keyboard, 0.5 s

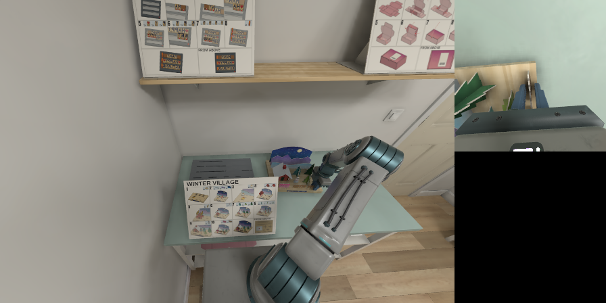R 516 765 514, -1 100 0, -4 0 -100, 18. Base. Head -3 43. Camera 810, 0 68 73, 100 0 0

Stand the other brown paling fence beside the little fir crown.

> a2 r45 s5
